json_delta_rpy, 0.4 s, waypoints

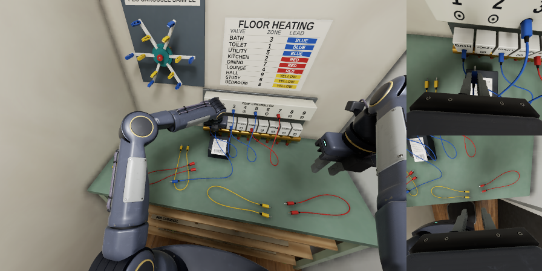R 345 -259 363, 15 0 -99, -1 -100 0, 32. L 694 61 166, 50 1 -87, 0 -100 -1, 12. Base. Camera 54 15 709, 72 13 -69, 18 -98 0

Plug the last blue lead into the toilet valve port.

{"right": {"position": {"x": 0.2, "y": 0.2, "z": -0.1}}, "left": {"position": {"x": 33.1, "y": -19.7, "z": -46.5}, "rotation": {"roll": -0.1, "pitch": -0.2, "yaw": 0.0}, "grip": 0.00}, "base": {"forward": -0.1, "left": 0.0, "turn_left": 0.0}}
